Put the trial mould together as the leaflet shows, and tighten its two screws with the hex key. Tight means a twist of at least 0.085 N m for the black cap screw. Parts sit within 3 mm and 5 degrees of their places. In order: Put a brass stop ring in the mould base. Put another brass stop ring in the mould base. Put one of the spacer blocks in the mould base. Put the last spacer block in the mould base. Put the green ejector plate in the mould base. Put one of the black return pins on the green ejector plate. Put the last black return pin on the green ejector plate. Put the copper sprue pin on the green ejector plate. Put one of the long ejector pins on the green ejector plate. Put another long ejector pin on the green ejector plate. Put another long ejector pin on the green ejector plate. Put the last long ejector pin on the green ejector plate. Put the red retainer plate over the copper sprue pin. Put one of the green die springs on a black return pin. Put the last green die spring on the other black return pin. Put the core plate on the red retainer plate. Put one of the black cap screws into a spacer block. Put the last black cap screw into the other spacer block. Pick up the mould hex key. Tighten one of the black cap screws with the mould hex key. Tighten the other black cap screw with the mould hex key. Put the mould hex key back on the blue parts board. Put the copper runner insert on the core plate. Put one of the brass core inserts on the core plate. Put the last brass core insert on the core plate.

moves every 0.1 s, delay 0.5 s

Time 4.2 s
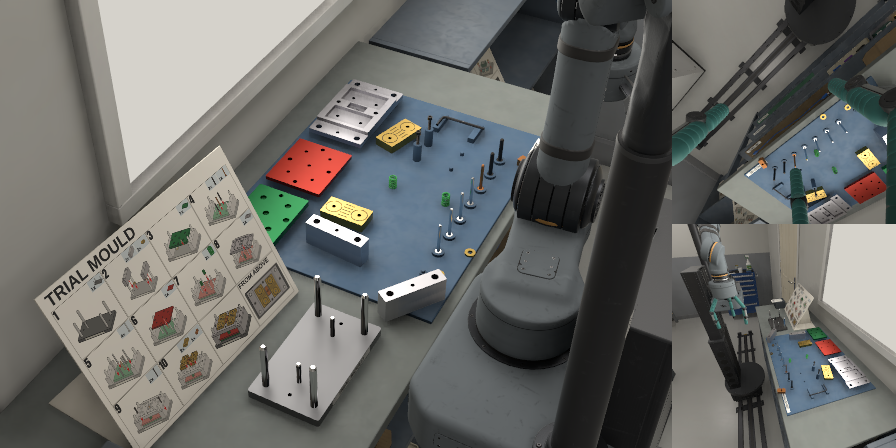C543 R596763576499600500452499412128e576660528

hold
B500498500
B500491500
B500482501
B500473501
B500465502
B500458502
B500451502
B500445502
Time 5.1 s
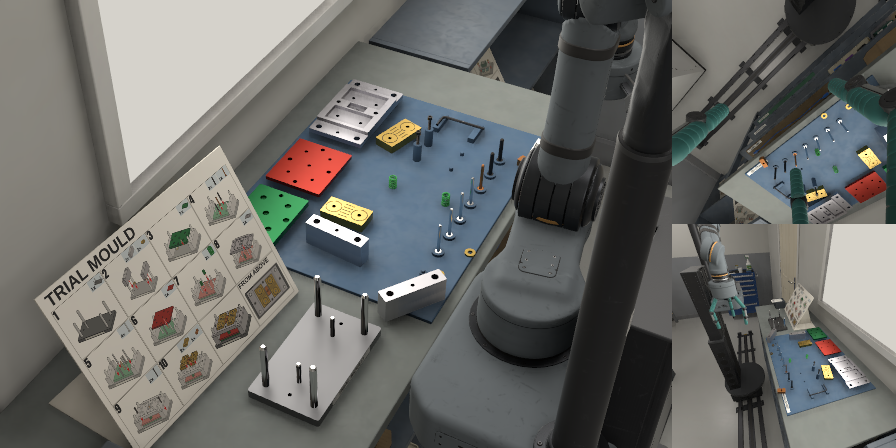C543 R597762577500600500452500412128e576660529

B500441503
B500437503
B500434503
B500432503
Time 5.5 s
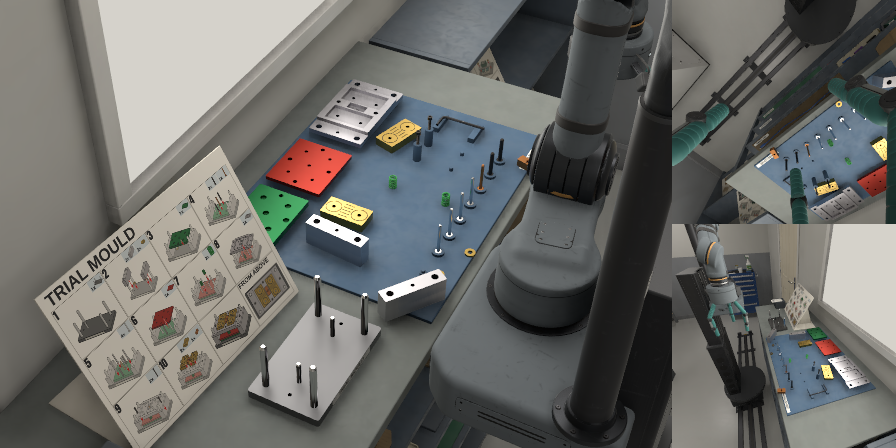C543 R605762592500600500453500412128e583660542

B499432503
B499432503
B500434503
B499437503
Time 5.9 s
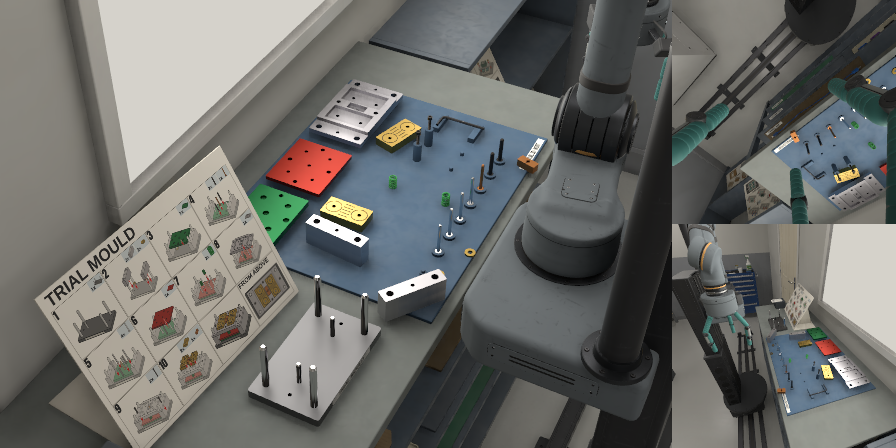C543 R617763616499600500453500412128e595660565

B498441502
B499446502
B499452502
B499459502
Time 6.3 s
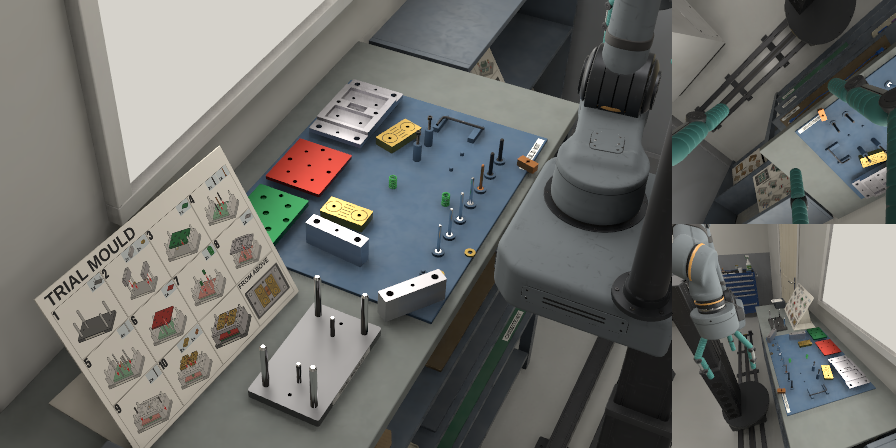C543 R630763643499600500454499411128e609660592

B500466502
B499474501
B499483500
B500492500
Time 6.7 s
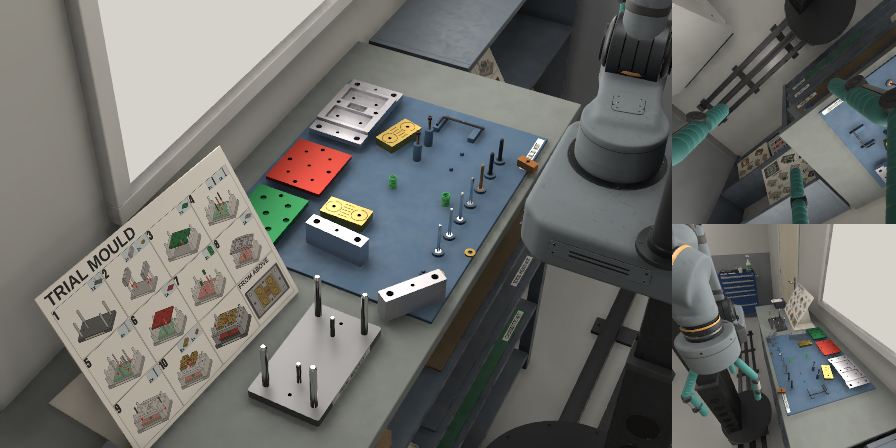C543 R642763666499600500455499411128e621660615

hold
hold
hold
hold
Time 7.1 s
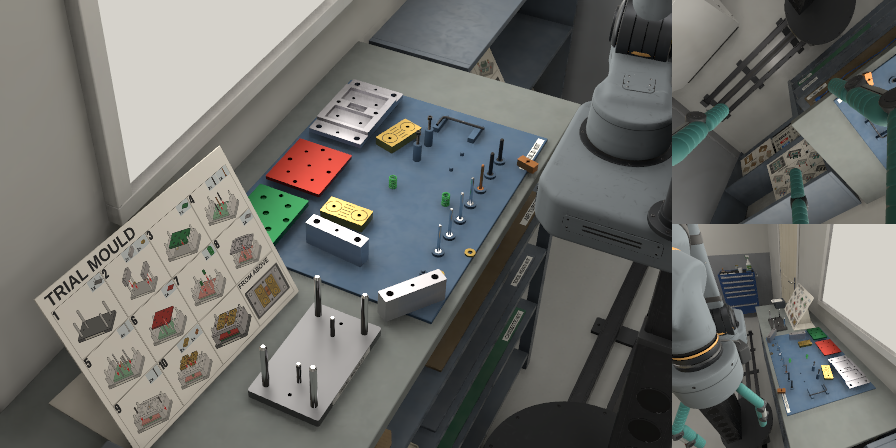C543 R648763678499600499455499411128e629660629

hold
hold
hold
R500501500
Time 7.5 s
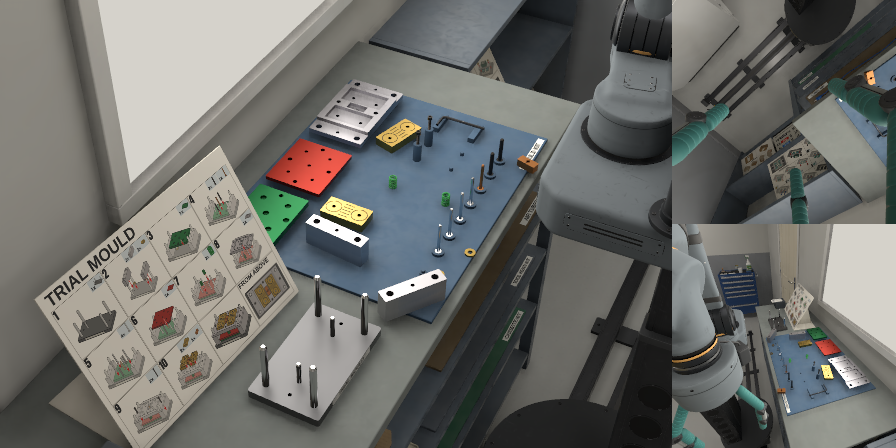C543 R648763679499600500455499411128e630660631

R500505500e500505500
R500511500e500512500
R500518500e500518500
R500524500e501521502
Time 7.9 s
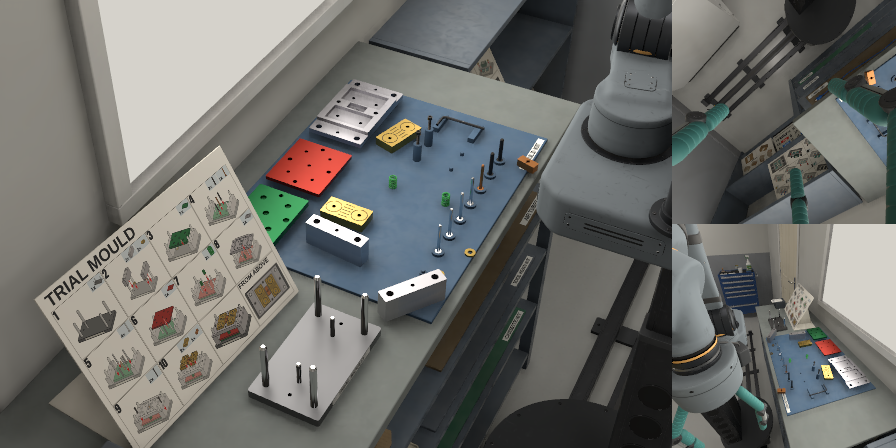C543 R648763679499600500455499411128e630660631

R500525500e501521502
R500523500e500520501
R500520500e500520500
R500519500e500520499
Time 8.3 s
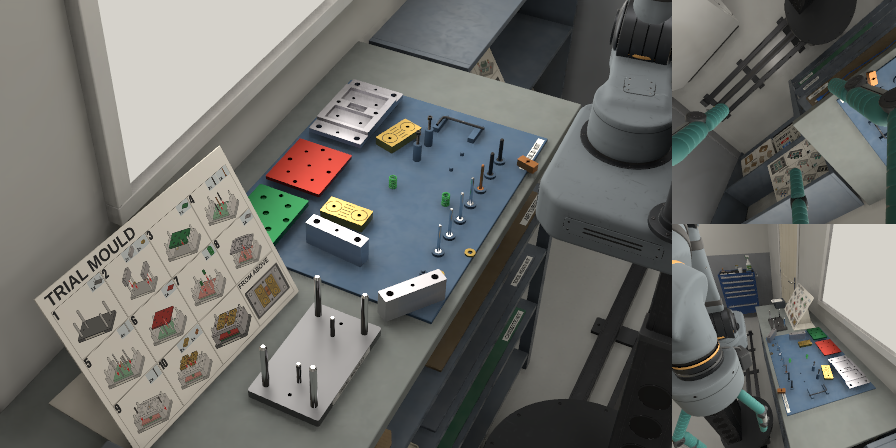C543 R648766679499600500455499411128e630663631

R500519500e500520499
R500520500e500520500
R500519500e499520500
R500517500e499520498
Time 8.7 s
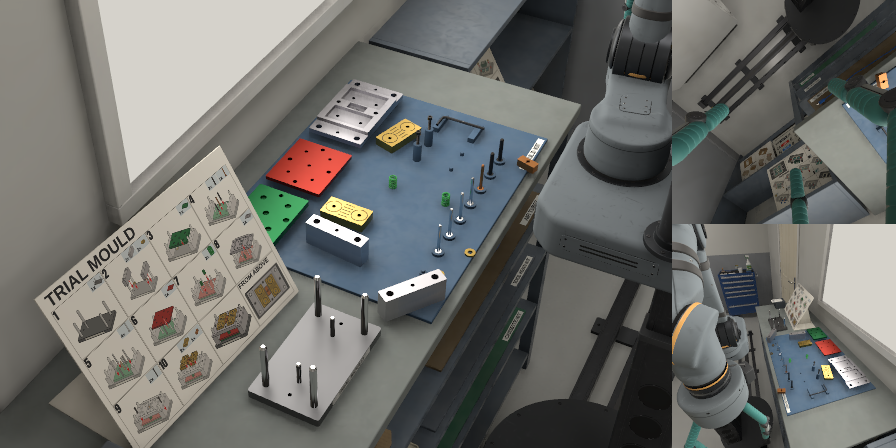C543 R648778679499600500455499411128e630674632

R500512500e499518497
hold
hold
hold
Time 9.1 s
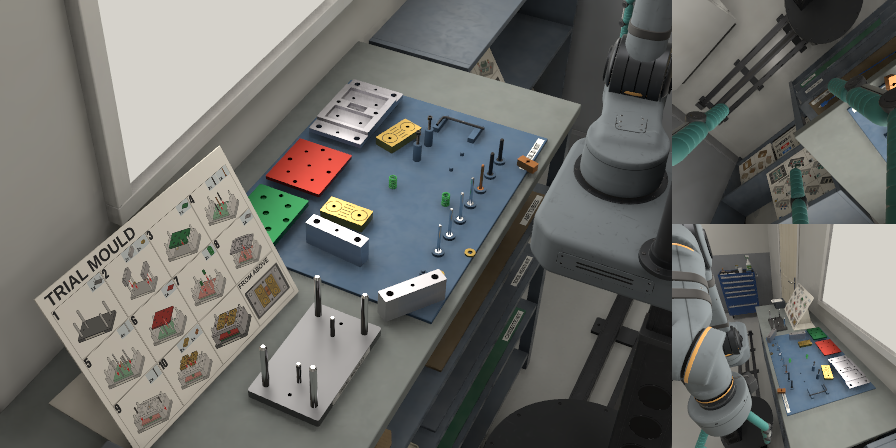C543 R649786679499600500455499411128e630681632

hold
hold
R499493500
R498484499
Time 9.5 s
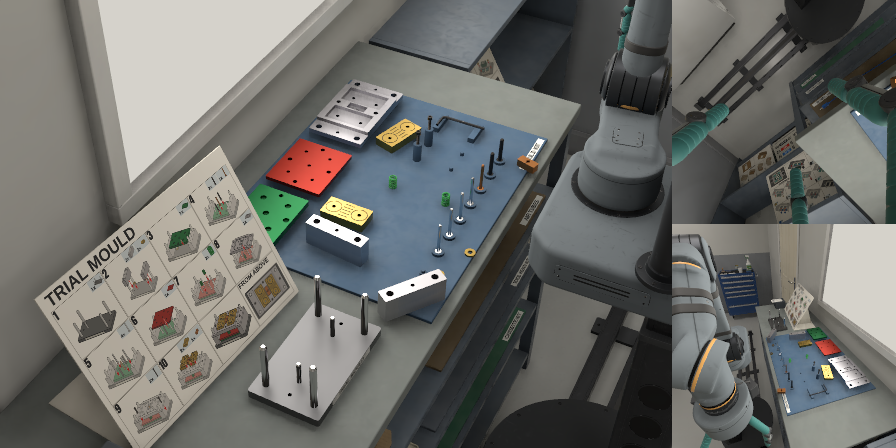C543 R649790679499600500455500411128e629688631

R490476495
R480472491
R467478486
R457486483
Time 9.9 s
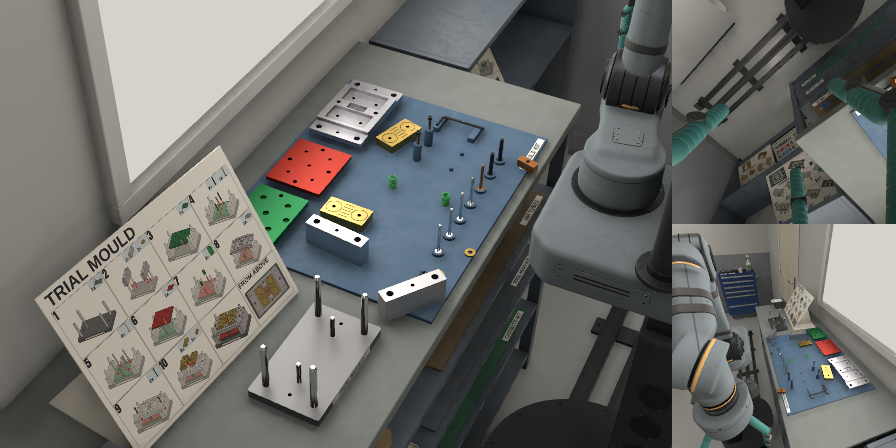C543 R648789679499600500455499411128e629687630

R453489481
R456490481
R469494486
R483497493
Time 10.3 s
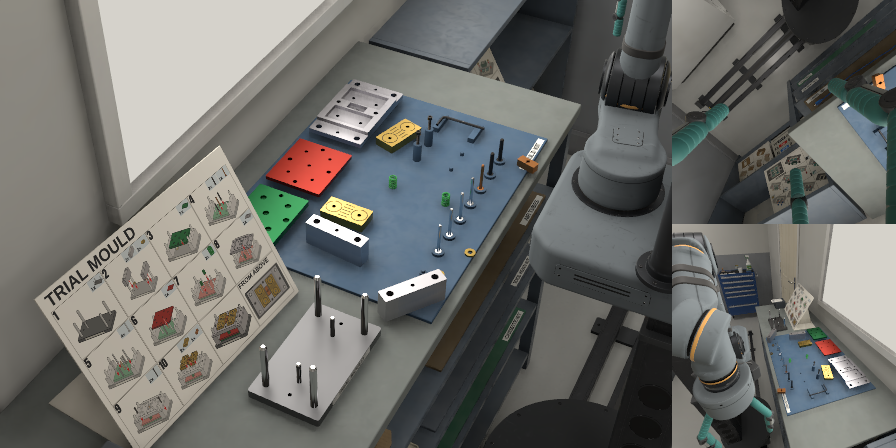C543 R642779676500600500455500411128e626687624

R489498496
R490498497e485500499
R489498497e468500501
R488498495e465500500
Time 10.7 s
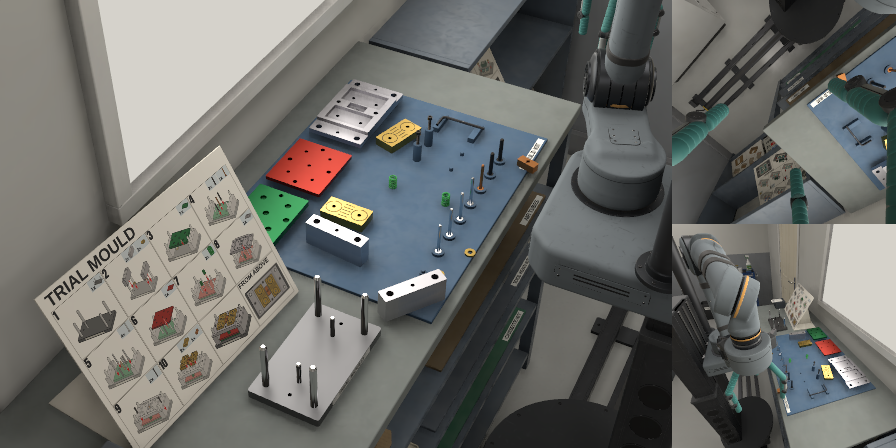C543 R623774669500600501455501410128e617688612

R489498494e476500497
R491498495e484500496
R489497495e484500496
R488497496e486500496
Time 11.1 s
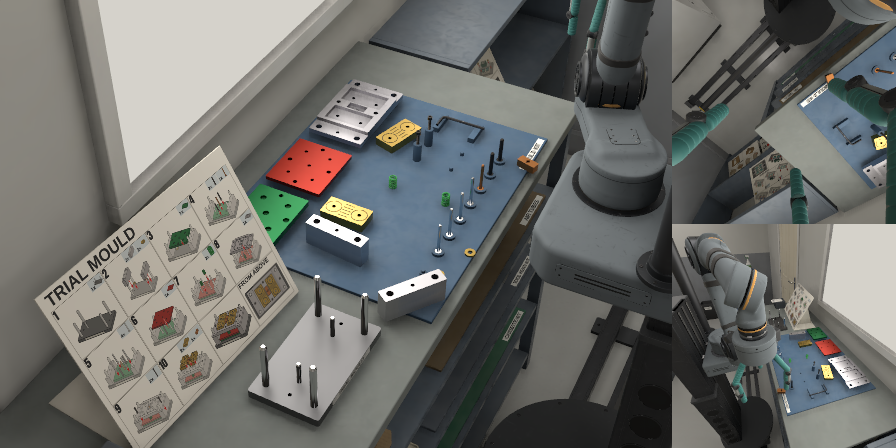C543 R618773667499600500455500411128e613688609

R493499498e493500498
R499500499
hold
hold
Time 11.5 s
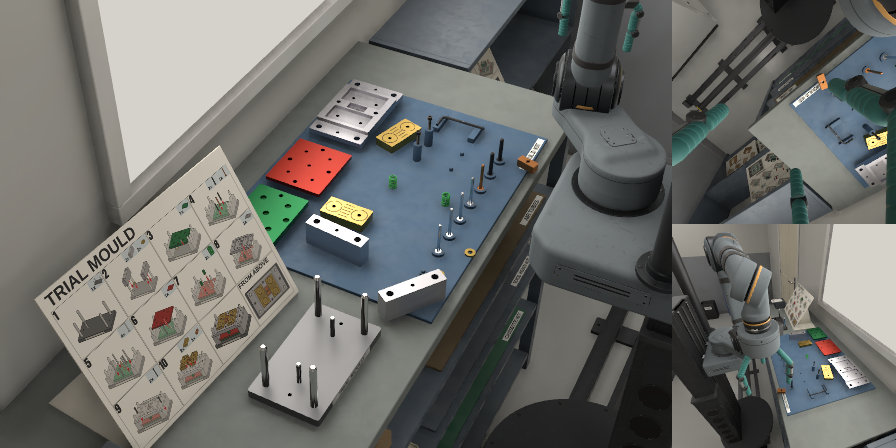C543 R614772664499600500455500410128e601688608

hold
R498500501
R495500503
R490500506e503499503
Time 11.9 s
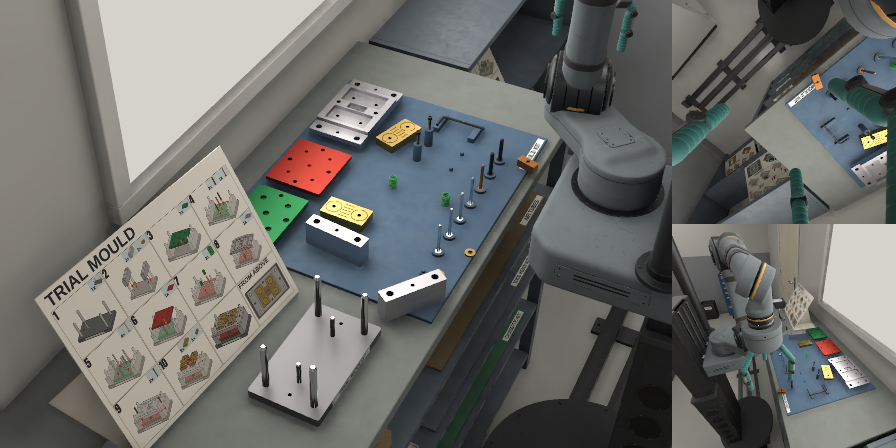C543 R611771663499600500455499411128e597688607

R484499508e505499504
R480499509e505499505
R475499509e505499506
R470498509e505498508
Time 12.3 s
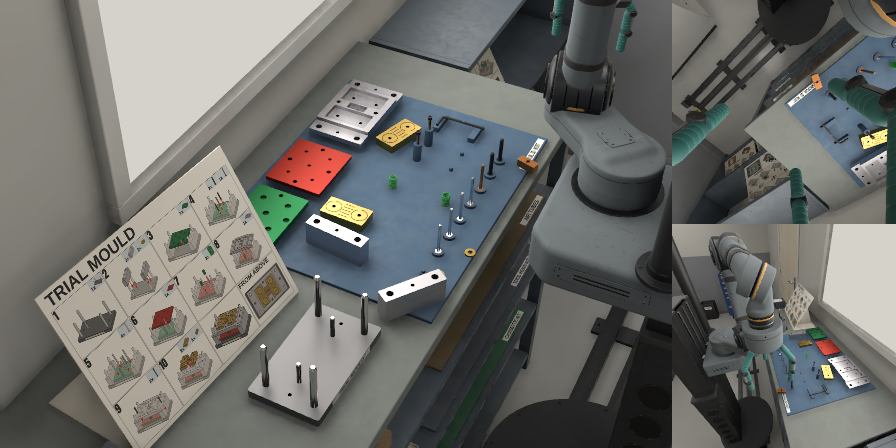C543 R610771664499600500455499410128e597688607

R465498508e504498509
R460499506e502499510
R455499503e501500511
R451499499e499499511
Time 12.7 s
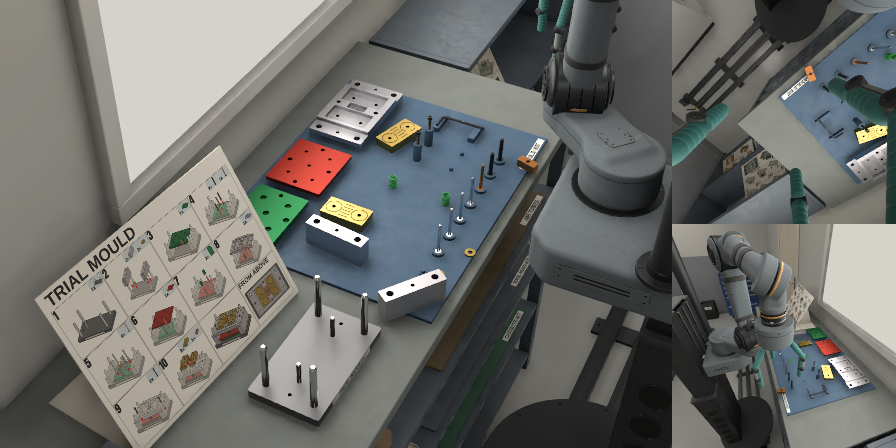C543 R603771667500600499455499411128e599688609

R448499494e496499511
R446500488e494500510
R446500481e492500508
R447500476e490500507
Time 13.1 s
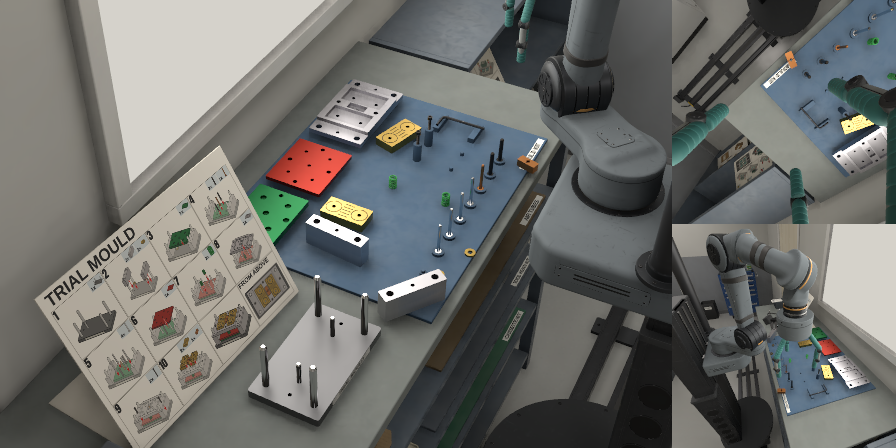C543 R584770671501600499455499411128e600687615

R449500471e489500505
R453501467500501502500e488501503
R458501463e488501501
R463501462e488501500
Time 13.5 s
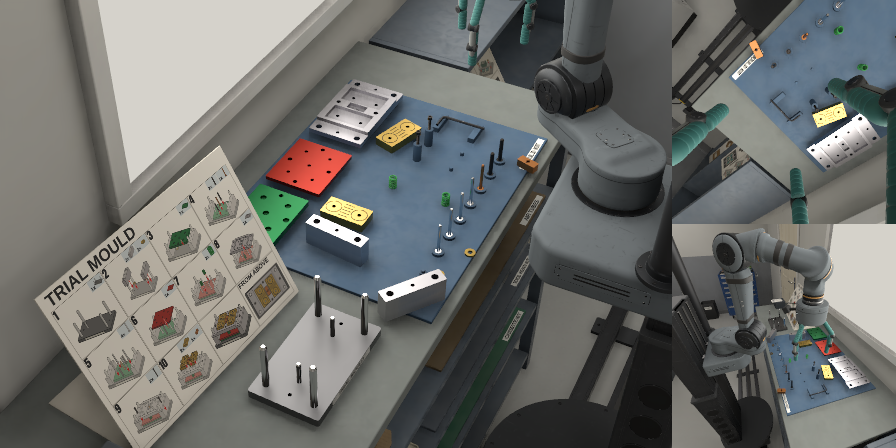C543 R563770667501600499455500411128e598687619

R469501462e489501498
R474501464e490501497
R479501467e491501497
R484500471e493501497
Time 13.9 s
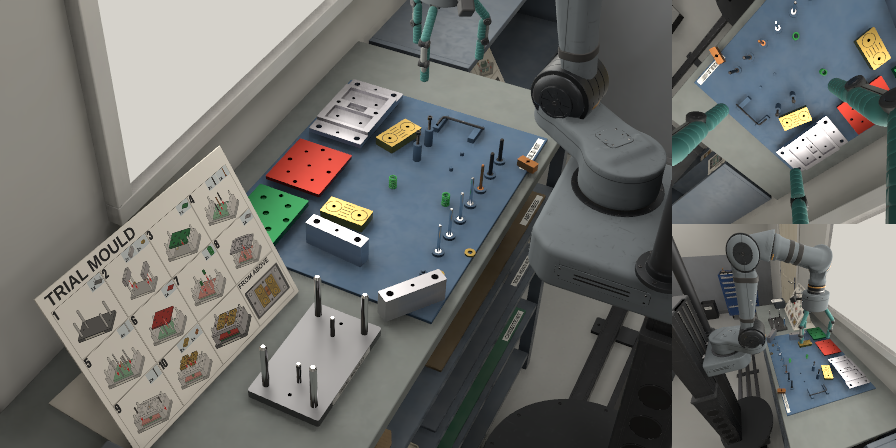C543 R542770654501600500454501411128e591687622

R489501477e495501497
R493501483e497501498
R495500490
hold
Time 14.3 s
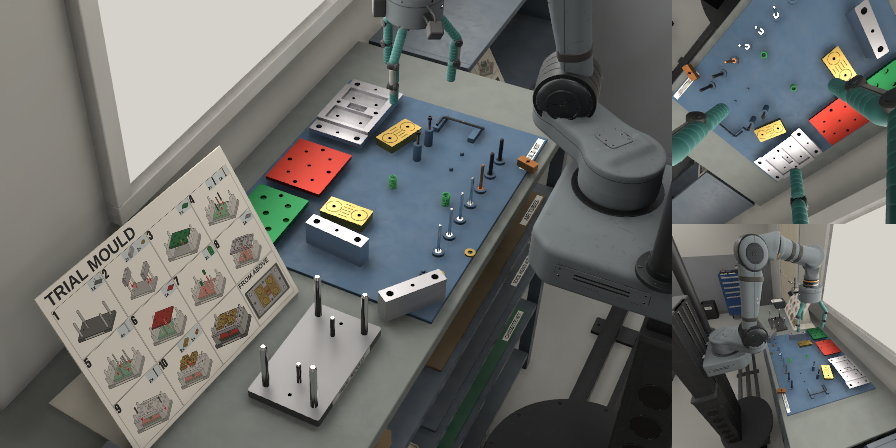C543 R529771637501600500454501411128e585688621

R500500499
hold
hold
R504505496500500500460
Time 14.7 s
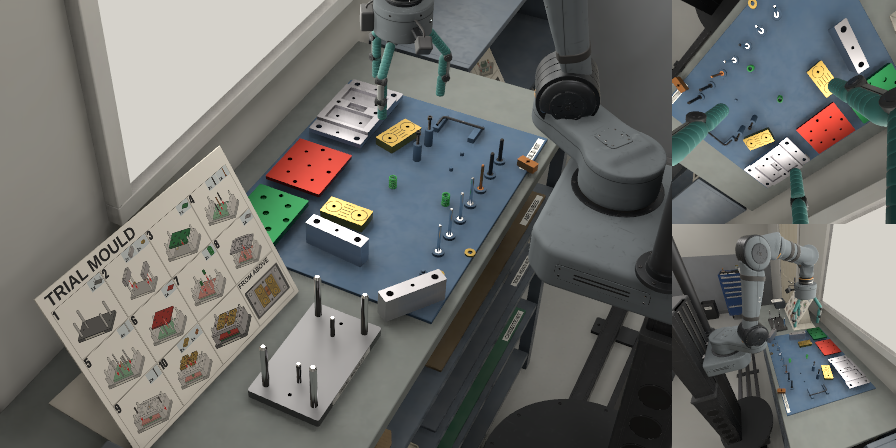C543 R524771628500600500454500411128e582688620

R509511491500500500460
R515519483500500500460
R521526477500500500460
R525530473500500501460
R526531471499500501460
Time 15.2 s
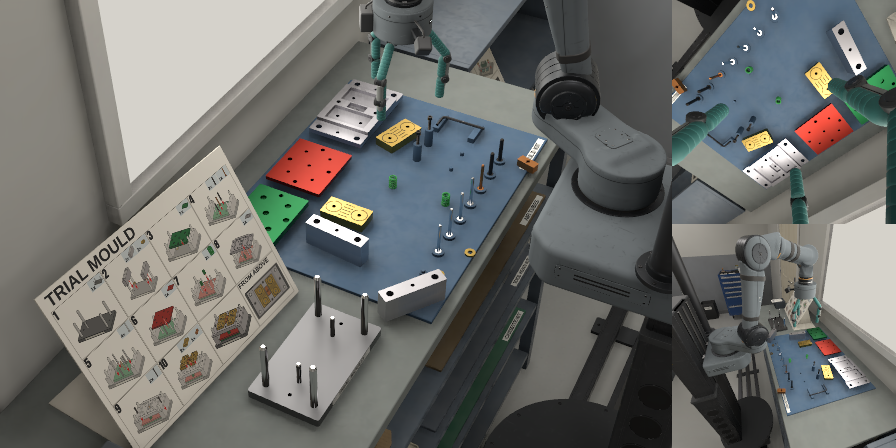C543 R524771628500600500455500411128e582688620

R527532470499500500460
R527533470499501500460
R526533470499501500460e499500501
R527532470499500500467e493502500
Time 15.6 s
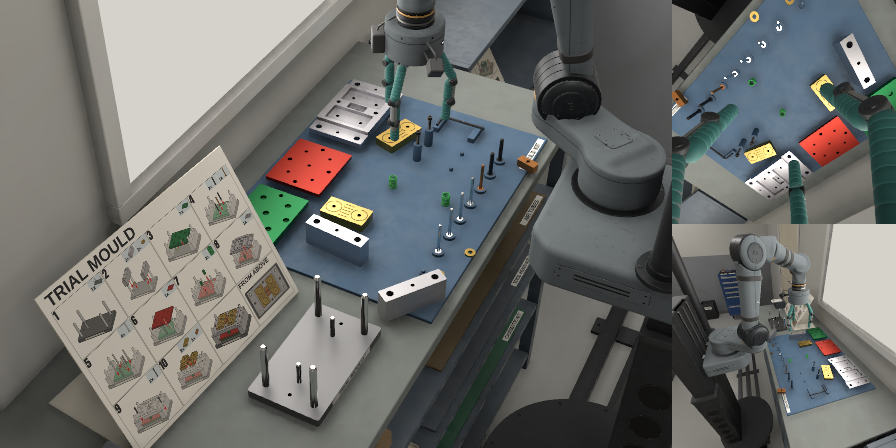C543 R530779621500600500454500411106e587687618

R528534472e489503491
R524536474e486507484
R516538479e483513480
R511538487498501499500e481519479
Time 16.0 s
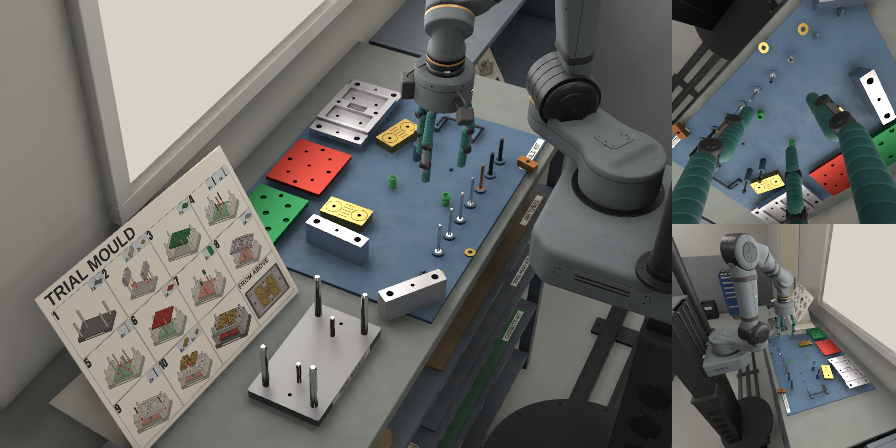C543 R543796606499600501453500412065e590687617

R505530494e486517486
R501520498e493512493
R499510500
hold
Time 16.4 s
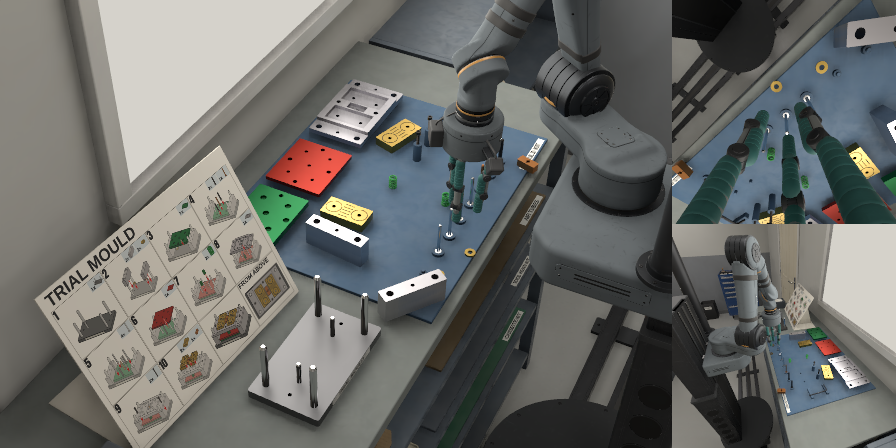C543 R554811594499600502454501411037e584690609

hold
hold
hold
R502506501
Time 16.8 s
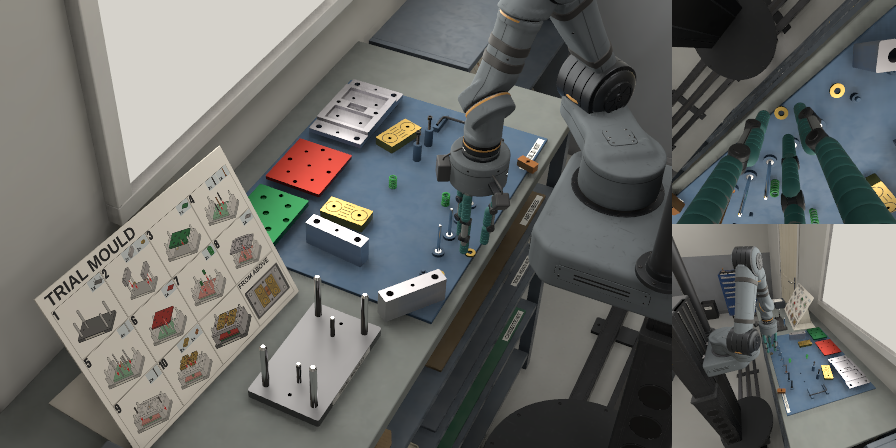C543 R556823592500600501453500412037e580696605

R503511501
R503513501500500499500e496509496
R502512500
R501507500
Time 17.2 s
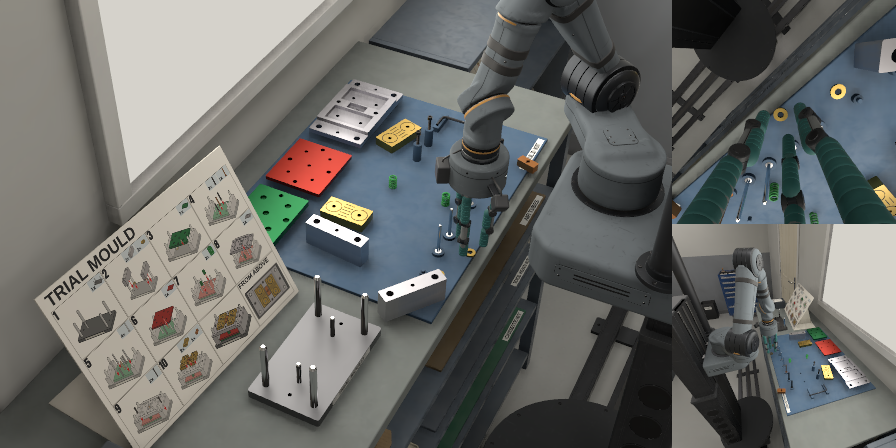C543 R556823592500600500453500412037e579696605

hold
hold
R500500500500500500490
R500500500500500500471
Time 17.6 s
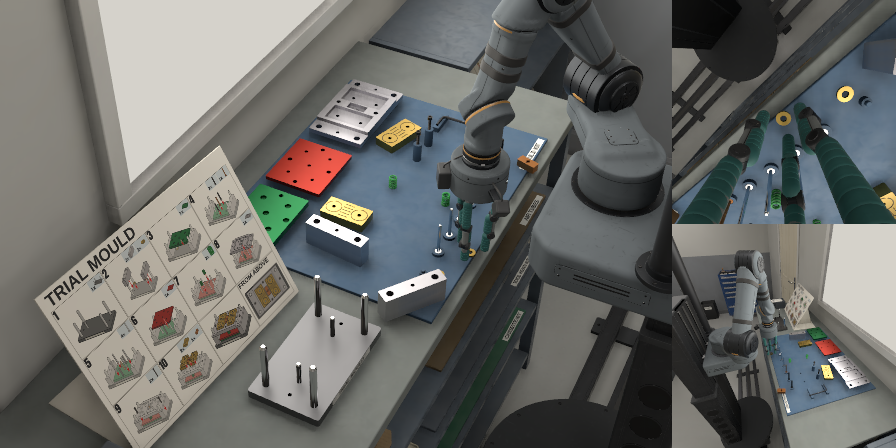C543 R557828593501600500452500412037e577700603

hold
hold
hold
hold
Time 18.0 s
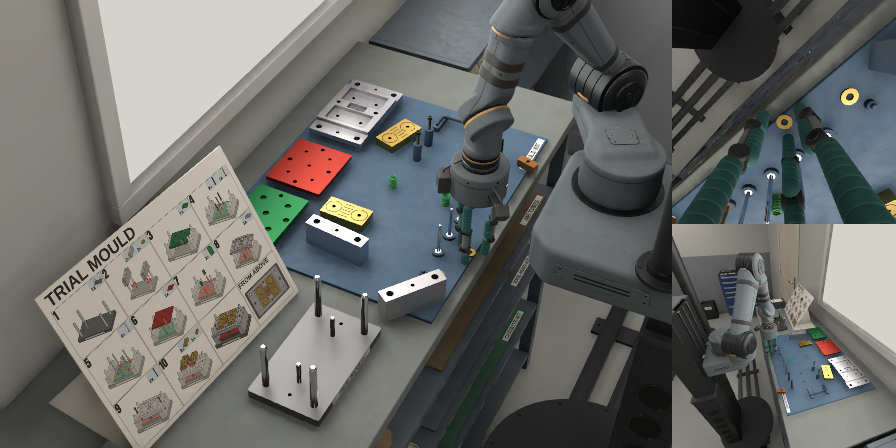C543 R557829593500600500453500412037e577700603

hold
hold
hold
hold
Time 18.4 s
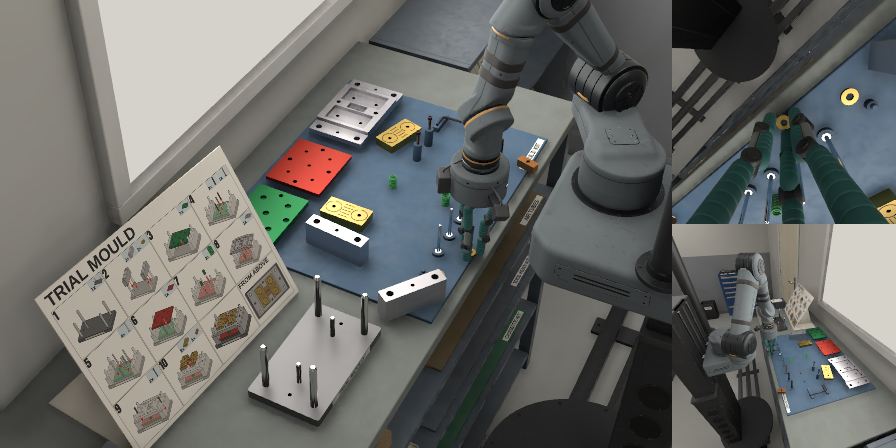C543 R557829593500600500453500412019e577700603

R499493499
R498484498
R492475492
R484469484
R475471475500501499500
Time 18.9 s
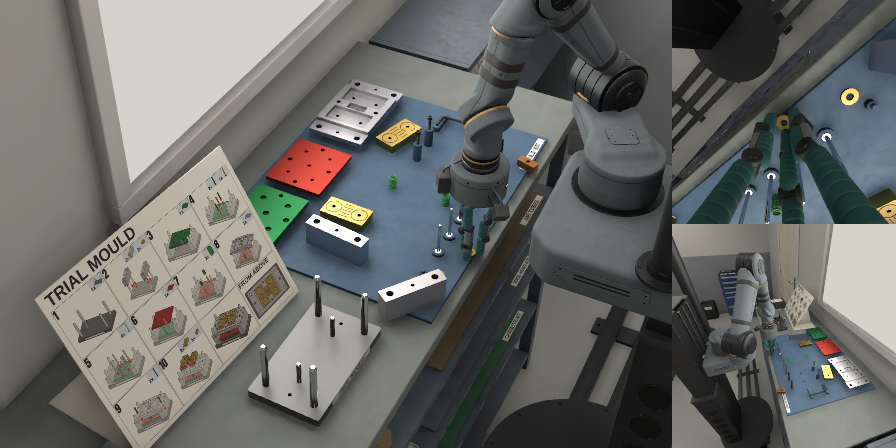C543 R557829593500600500453500412018e577700603

R469477469500502500500
R466482466501502500500
R465485464
R464488463500501501500
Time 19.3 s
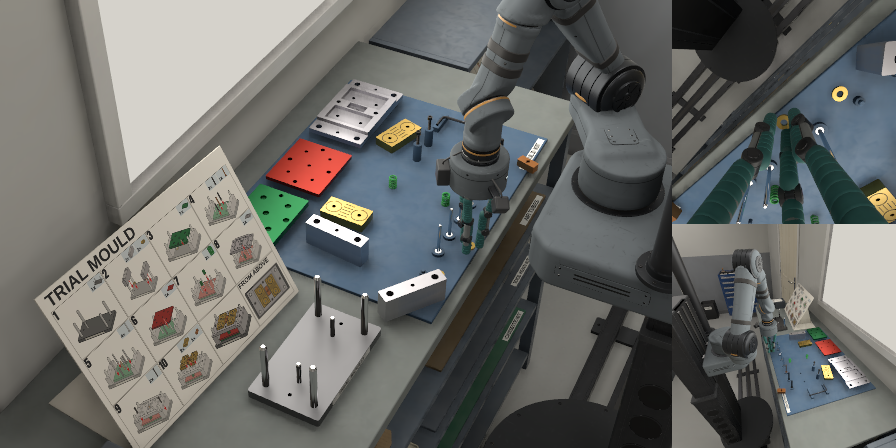C543 R555822591500600500453500412018e580696605

R463489463500502501500
R464489464
R464489464499501501500
R465489464499501501500
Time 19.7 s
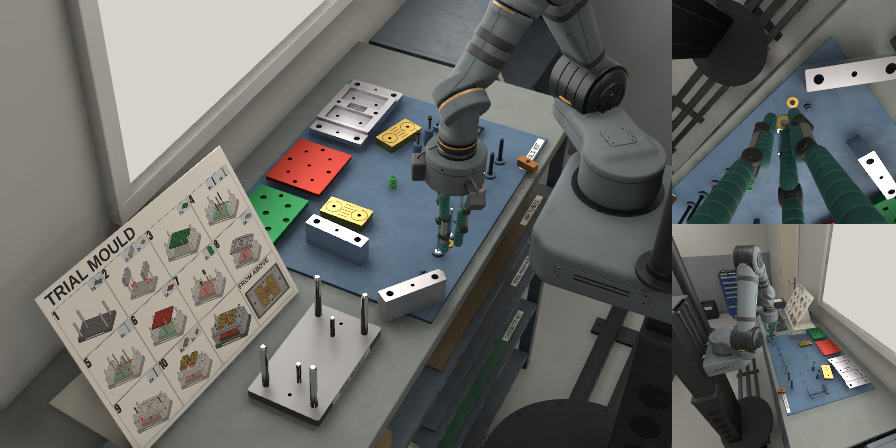C543 R543811578501600500451500413018e576695602

R465488464500502501500
R464488464
R464489464500501501500
R464489464500501501500
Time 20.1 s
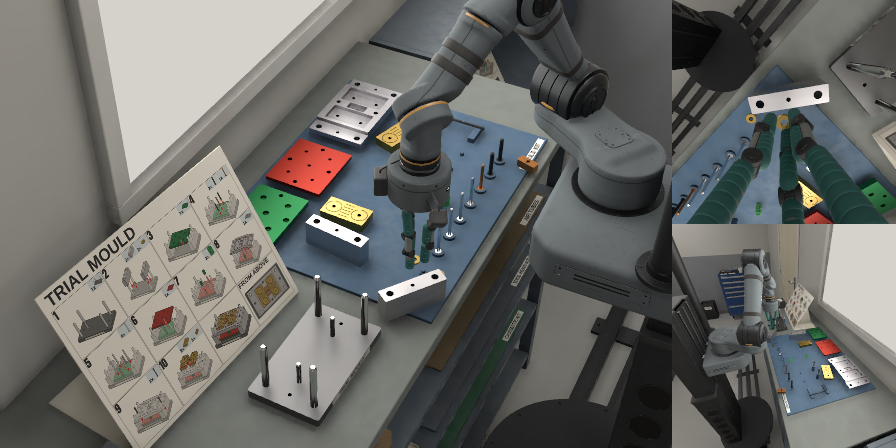C543 R527806562501600501449501414018e564699593

R464489464500502501500
R464493464
R464498464499501501500e471524467
R466510466
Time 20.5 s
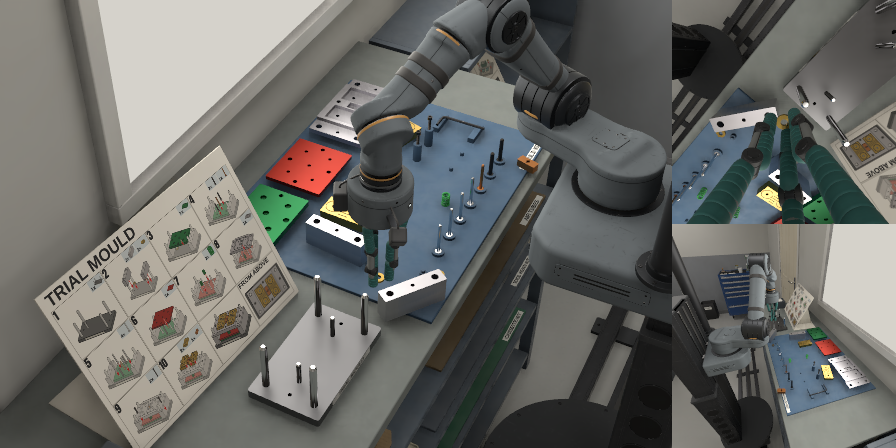C543 R511801546501600500447501415018e552703582

R470523470500501502500
R478534479500501502500
R487538488
R494531495
